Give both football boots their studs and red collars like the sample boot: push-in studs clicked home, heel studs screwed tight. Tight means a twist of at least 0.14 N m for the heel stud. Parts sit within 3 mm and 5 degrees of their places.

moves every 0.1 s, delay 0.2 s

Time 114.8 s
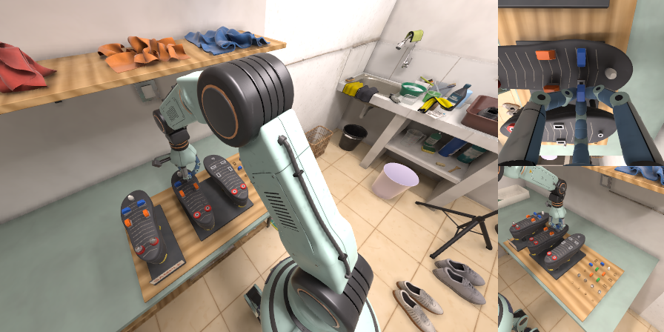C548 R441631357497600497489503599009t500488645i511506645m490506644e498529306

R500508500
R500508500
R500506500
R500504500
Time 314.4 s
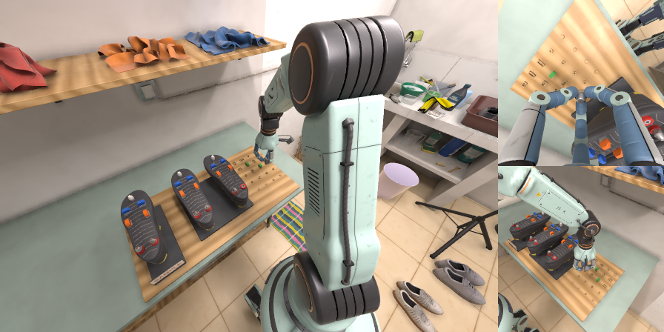C548 R516632375501600501450501414013t500485646i512507646m488507646e527518305

R466496454499467501500
R468499458499469500500
R474501466499473500500
R481503474499478501500
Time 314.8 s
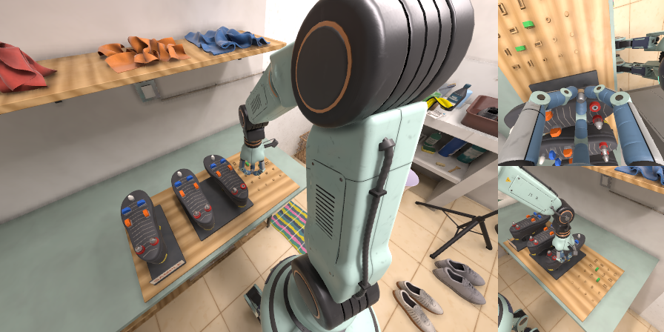C548 R501629355501600501500501400013t500485646i512507646m488507646e525512291

R489505484499487501500
R494505493
R498503498499499500500
hold
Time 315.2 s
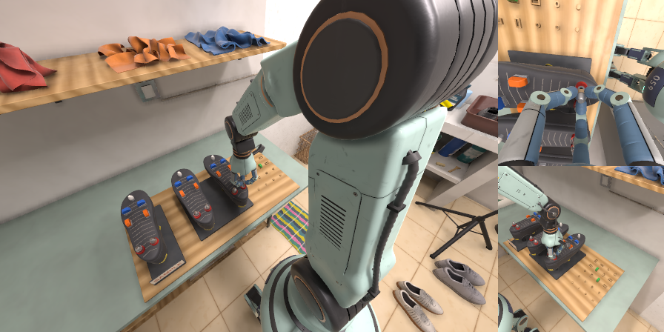C548 R495631347500600500521500402013t500485646i512507646m488507646e525511288

hold
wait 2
Ri485492492
hold
hold
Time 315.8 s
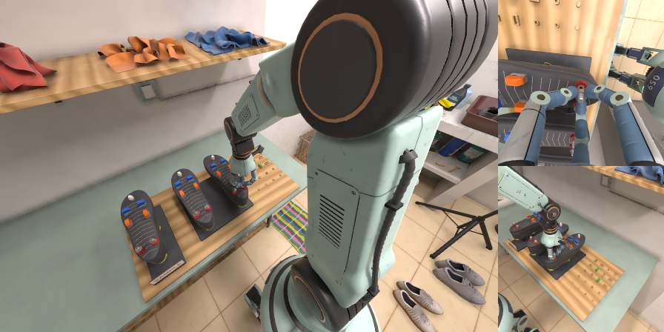C548 R495631347500600500522500402013t500485646i512507646m488507646e525511288

R499502500
R499504500
R500506500
R500506500
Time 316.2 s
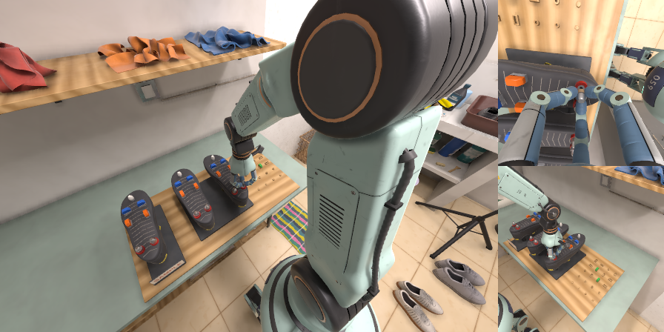C548 R495632347500600500522500402013t500486646i513507646m488507646e524512289

R500505501
R500504500
R500503500
hold
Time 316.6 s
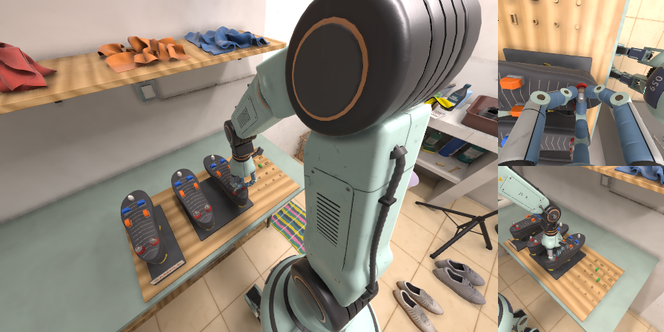C548 R495634347500600500522500402013t500486646i513508646m488508646e524512290

hold
R500501500500512500500
R500500500500533500500
R500501500500547500500i484492491m514490491
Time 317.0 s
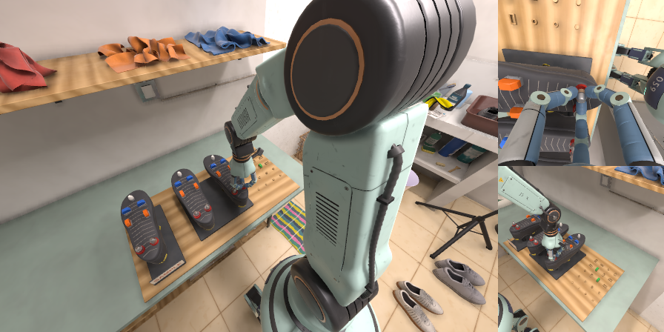C548 R495634347500600500515500401013t500486646i513507646m488508646e524512290

R500501500500551500500
R500501500500552500500
R500501500500551500500
R500500500500552500500
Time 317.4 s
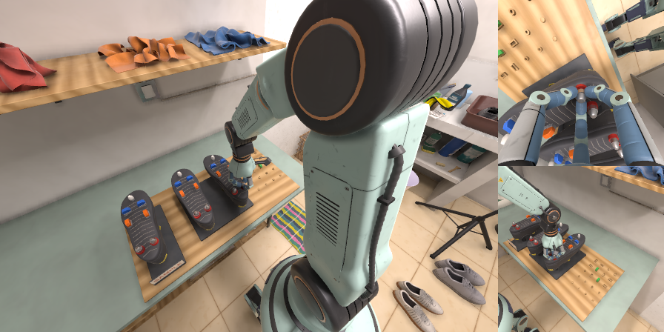C548 R495634347500600500444500417013t500486646i513507646m488507646e524512290

R499501500500551500500
R499501500500552500500
R500500500500552500500
R500501500500552500500
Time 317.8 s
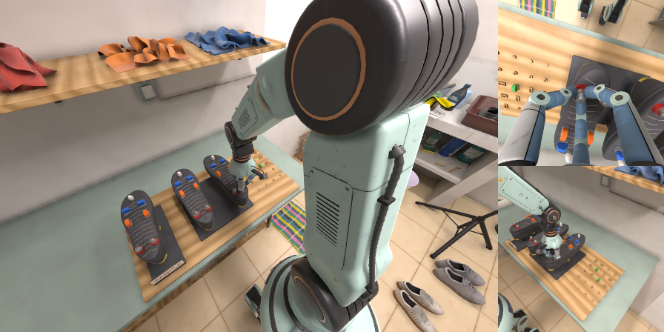C548 R495634347500600500402500482013t500485646i513507646m488507646e524512290

R500501500500551500500
R499501500500552500500
R499501500500552500500
R499501500500551500500
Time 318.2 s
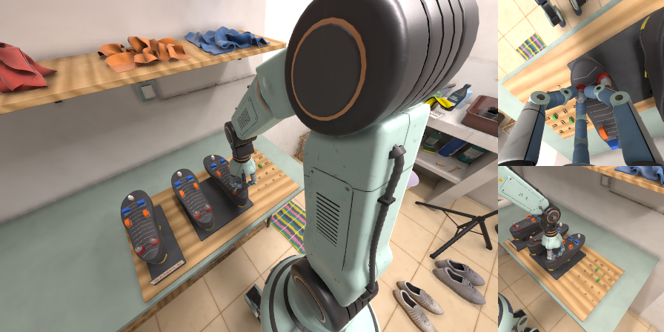C548 R495634347501600500419500558013t500485646i513507646m488507646e523512290

R499501500500551501500
R500500500500551501500
R500501500500552500500
R499501500500551500500
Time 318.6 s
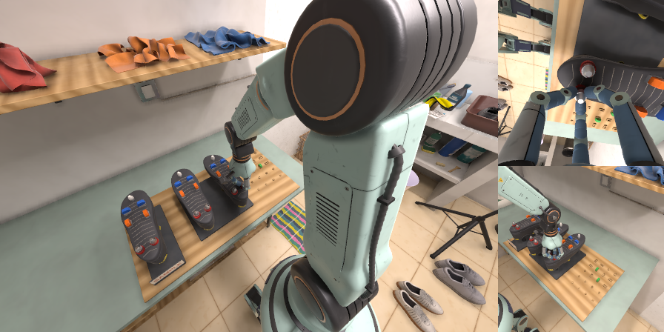C548 R495634347500600500484500599013t500485646i512507646m488507646e524512290

R499500500500551500500
R499500500500552500500
R499501500500552500500
R499501500500552500500
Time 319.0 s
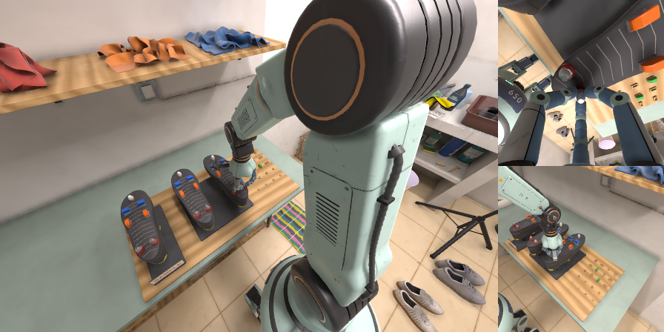C548 R495634347501600500558500581013t500486646i512508646m487507646e523512290

R499501500500552500500
R500501500500551500500i486491492
R500501500500552500500
R499501500500552500500
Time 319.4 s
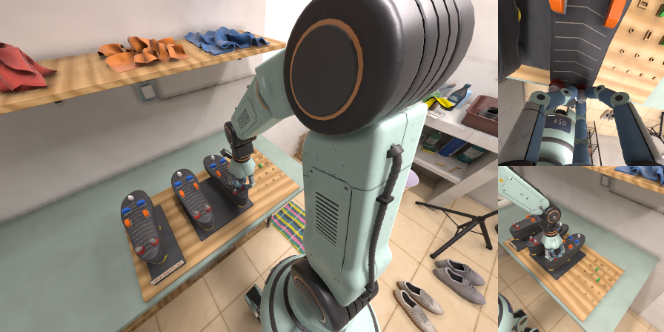C548 R495635347500600500599500515013t500486646i512508646m487507646e523512291

R499501500500552500500
R499501500500551500500
R499501500500546500500
R500501501500527500500
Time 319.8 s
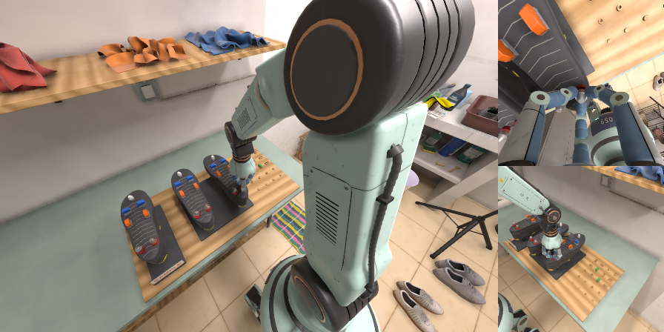C548 R495635347500600500580500440013t500486646i513507646m488507646e523512291

hold
hold
R500500500500500500500i486492492
R500499500t500505498i493496497m507495497
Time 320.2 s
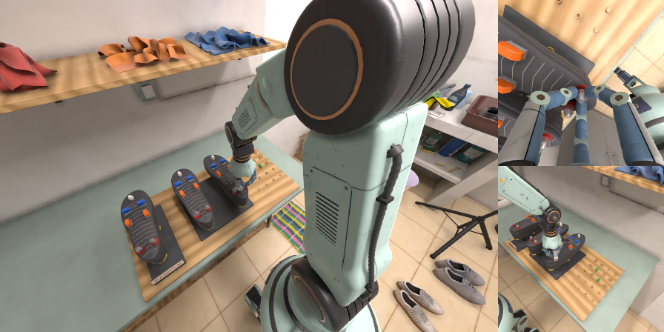C548 R495634347500600500563500422013t500486646i513507646m488507646e523512291

R499497500500499500500t500499500i500501500m500501500
R499494500500495500500t500498500i502501500m498501500
R500493500501488500500t500496499i503502499m496502499
R500496500501469500500t500492500i506503499m493504499
R500499500500451500500i506503500m493503500
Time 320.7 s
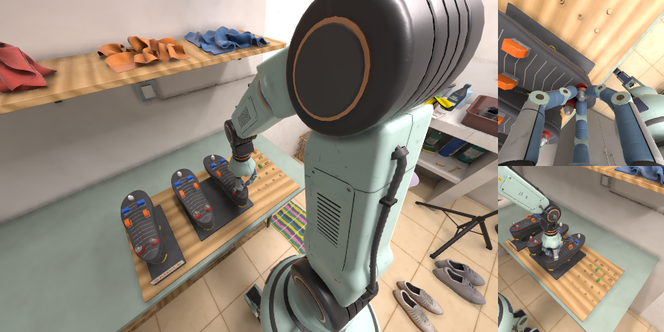C548 R495632347500600500570500428017t500483646i515509646m486509646e524512289

R500500501500443500500
R500501500500442500500m498501501
R500501500500442500500
R500500500500442500500
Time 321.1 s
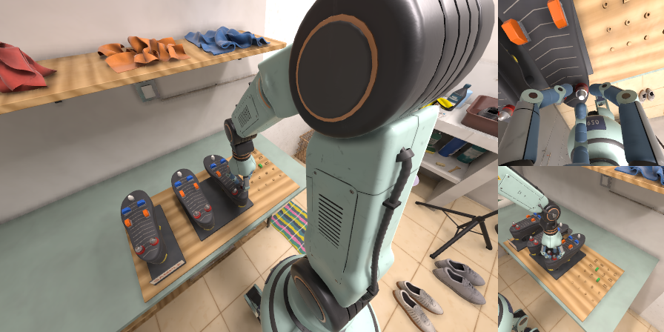C548 R495632347500600500600500501031t500476646i520512646m480511646e524512289

R500500500500442500500
R500500500500442500500
R500500500500441500500
R500500500500442500500
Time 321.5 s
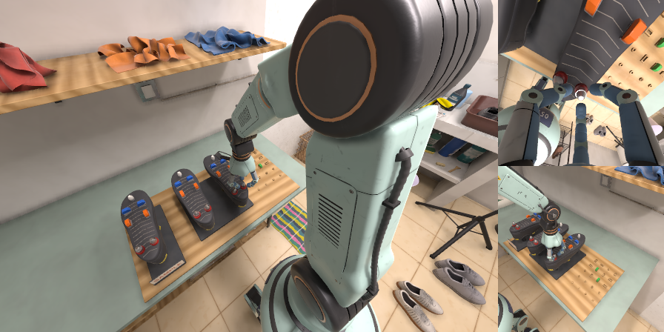C548 R495632347500600500562500578031t500476646i520512646m479512647e524512289

R500500500500442500500
R500500500500442500500
R500500500500442500500
R500500500500442500500
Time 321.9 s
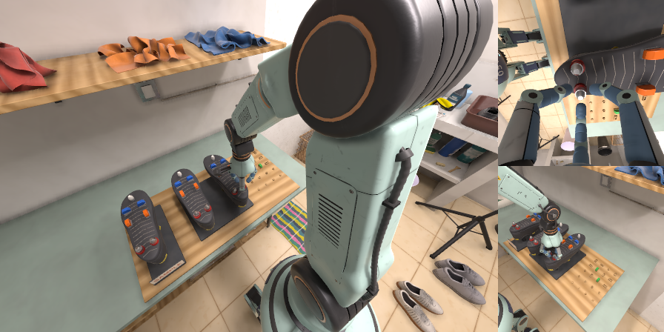C548 R495632347500600500479500598031t500476646i520512646m479512647e524512289

R500500500500441500500
R500500500501441500500
R500500500501442500500
R500500500500443499500
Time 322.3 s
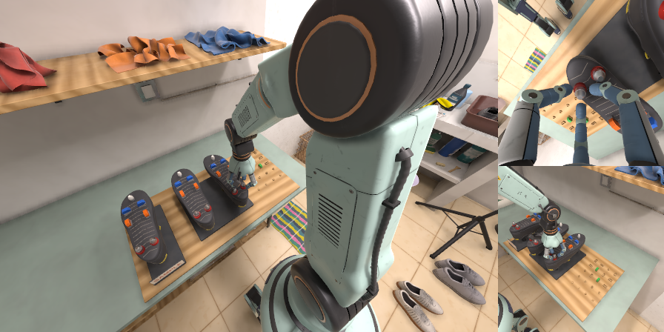C548 R495632347500600500410500544031t500476646i520512646m479512647e524512289

R500500500500441499500
R500500500500442500500
R500500500500442500500
R500500500500441500500
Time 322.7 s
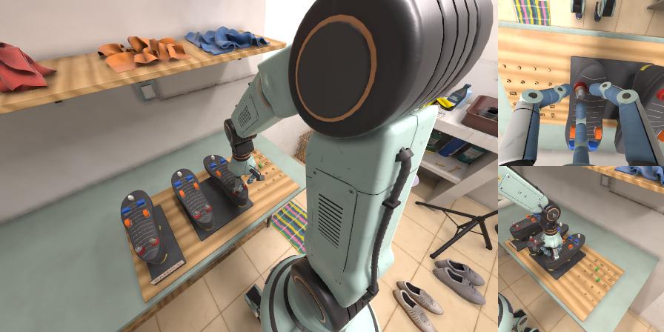C548 R495632347500600500409500459031t500476646i520512646m479512647e524512289

R500500500501442500500
R500500500501442500500
R500500500500443499500
R500500500500446499500
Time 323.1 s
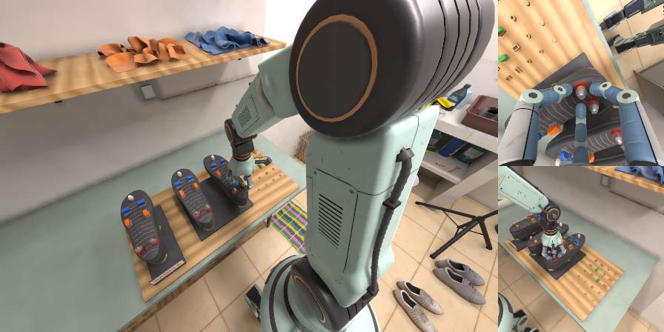C548 R495632347500600501474501403031t500476646i520512646m479512647e524512289

R500500500500466500500
R500500500500488500500
hold
hold
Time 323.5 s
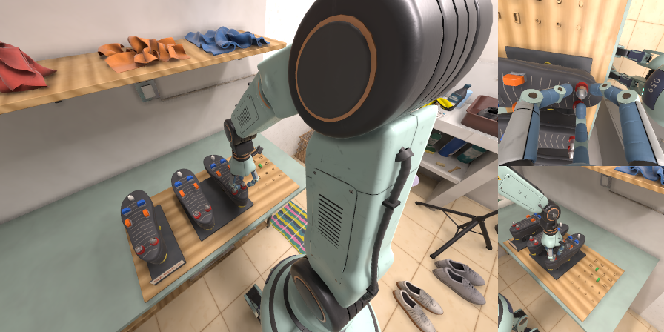C548 R495632347500600500526500404031t500476646i520512646m479512647e524512289

R501502500t500504501i496498501m505497500
R501504499
R500504499t500504500i496498500
R500502500t500506500i495497500m505497500
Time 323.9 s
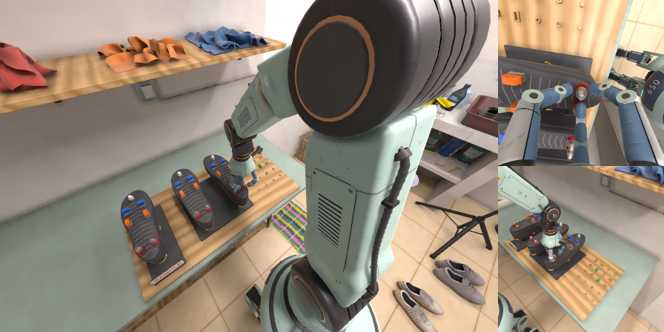C548 R495633347500600500526500404026t500479647i518511647m482510647e524512289

Ri495497500m505497500
R500500500500504500500t500505500i495497500m505497500
R500500500500523500500t500501500i494497500m501499500
R500501500500544501500t500504498i495497497m505497497
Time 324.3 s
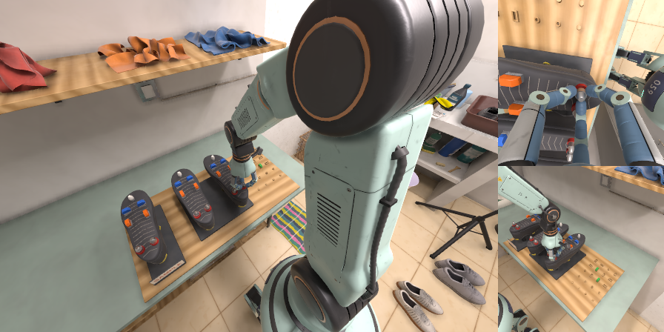C548 R495634347501600500524500403016t500484647i514508648m486508647e524512290

R500501500500553501500t500509495i489494493m511493493
R500500500500555500500t500514493i483491489m517490490
R500500500500556500500m516489489
R500500500500555500500m516489490
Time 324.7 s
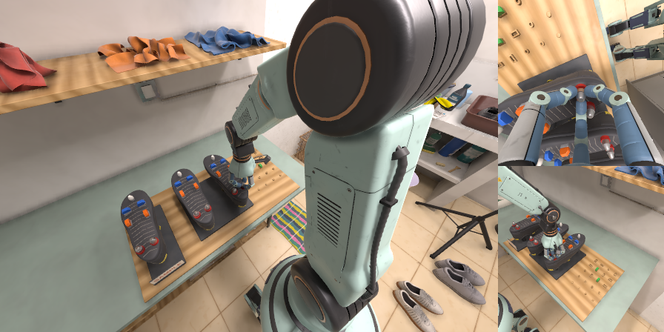C548 R495634347500600501452501412013t500485646i513507647m488508647e524512290

R500499500500555500500i483492490
R500499500500554500500
R500500500500555501500
R500500500500554501500
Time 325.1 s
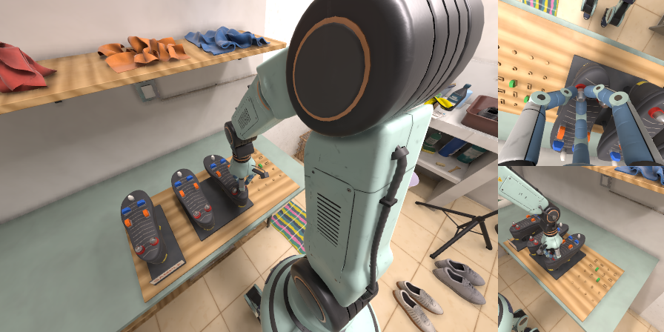C548 R495634347501600501403501477013t500485646i513507647m488507646e524512290

R500499500499555500500
R500500500499555500500
R500500500500555500500
R500499500500555500500
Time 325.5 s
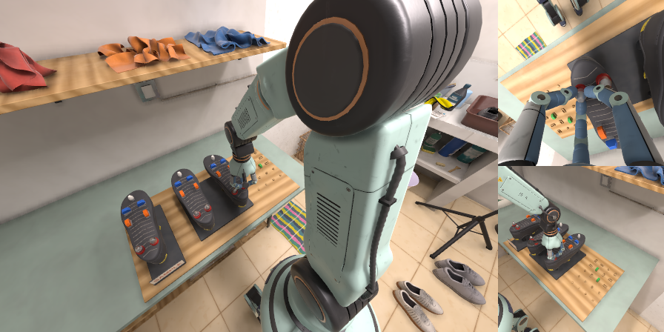C548 R495634347500600500417500556013t500485646i513507647m488507646e524512290

R500500500500555501500
R500500500500555501500
R500499500500555500500
R500500500500555500500
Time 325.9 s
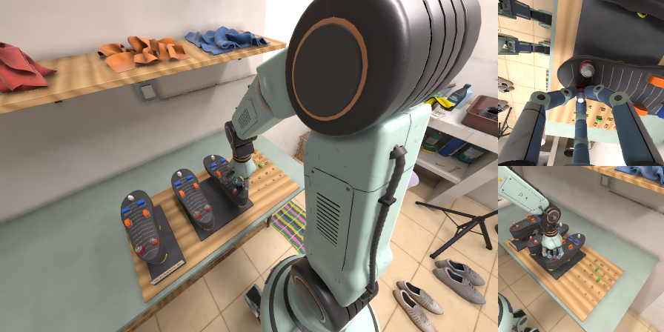C548 R495634347500600500487500599013t500485646i513507647m488507646e524512290

R500500500500554500500
R500499500500554500500
R500500500500555500500
R500500500500554500500
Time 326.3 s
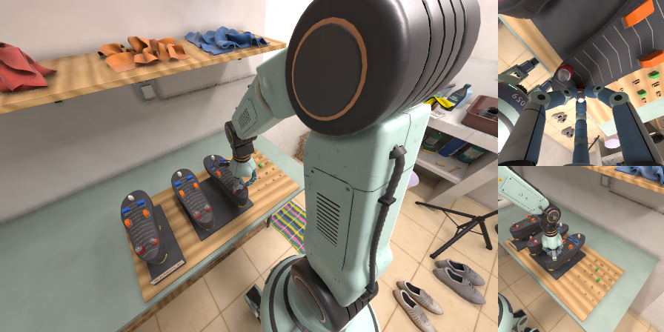C548 R495634347500600500565500576013t500485646i513507647m488507646e524512290

R500500500500555500500
R500500500500555500500
R500500500501555500500
R500500500501555500500
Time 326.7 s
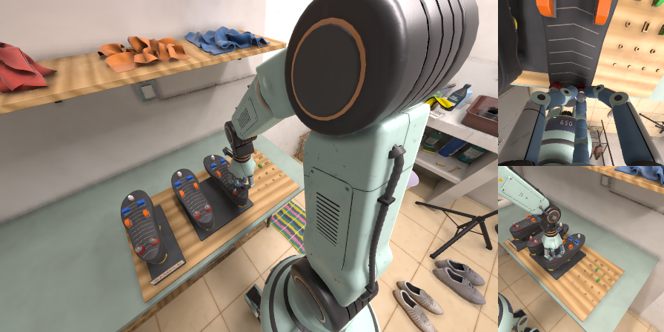C548 R495634347500600500600500503013t500485646i513507647m488507646e524512290

R500500500500556500500
R500500500500551500500i483493490m515489490
R500500500500531500500
hold
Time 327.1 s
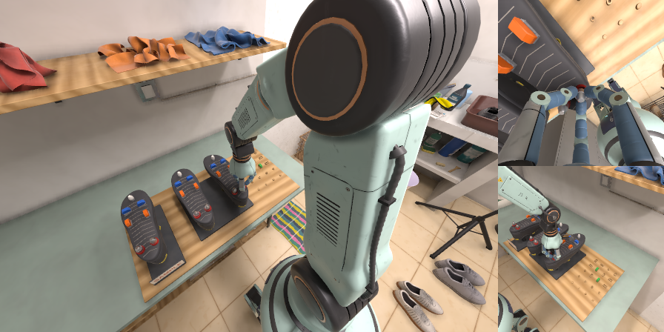C548 R495634347500600500570500429013t500485646i512507647m488507646e524512290

hold
R500500500500500500500
R500499500t500510495i488494493m512492493
R500498500t500503499i496498498m504497498
R499497500500499500500t500499500i501501500m499500500
R499495500500495500500t500497500i503502500m497501500
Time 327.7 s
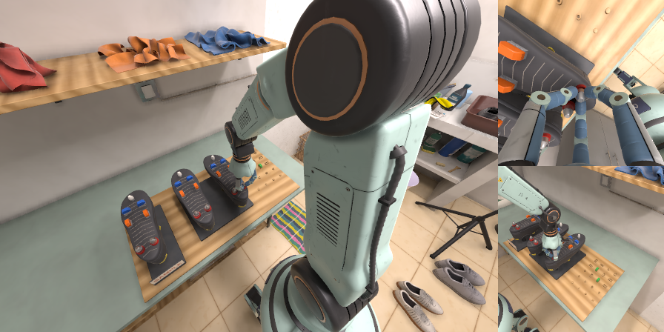C548 R495634347500600500564500423013t500485646i512507646m487507647e524512290

R499495500500488500500t500495500i504502500m496502500
R500497499500470500500t500492500i507504500m493505500
R500499500500452500500i506503500m494504500
R500500500500444500500
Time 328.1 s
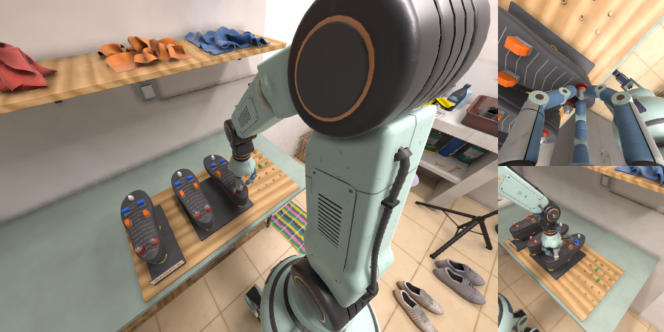C548 R495632347500600500575500434021t500481647i516510647m484509647e524512289

R500501500500441500500
R500500500500441500500
R500500500500443500500
R500500500500442500500
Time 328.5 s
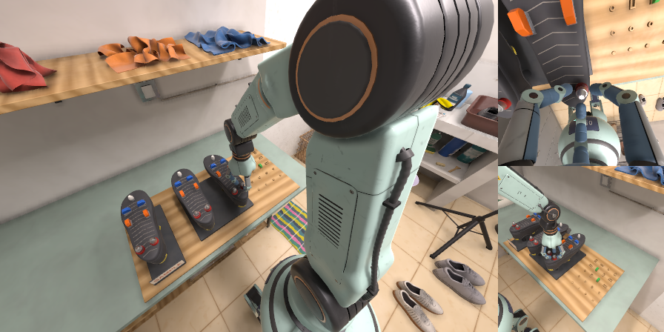C548 R495632347500600500599500513032t500476646i521512647m479512647e524512289

R500500500500442500500
R500500500500442500500
R500500500500442500500
R500500500500442500500
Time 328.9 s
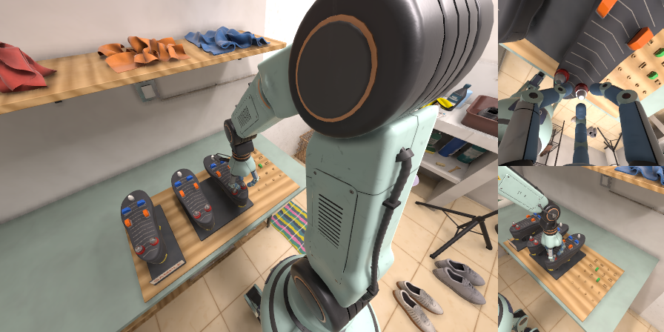C548 R495632347500600500553500585032t500476646i521512647m479512647e524512289

R500500500500442500500
R500500500500442500500
R500500500500442500500
R500500500500442500500
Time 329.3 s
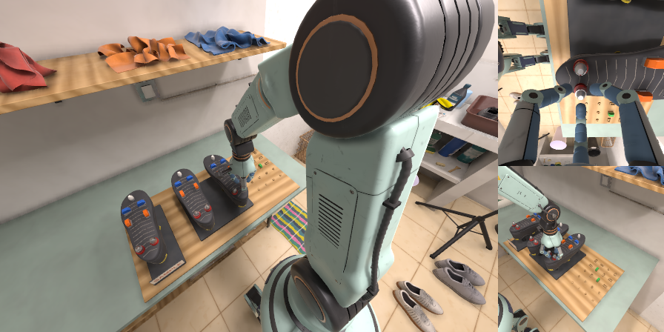C548 R495632347500600500468500595032t500476646i521512647m479512647e524512289

R500500500500443500500
R500500500501442500500
R500500500501442500500
R500500500500442500500
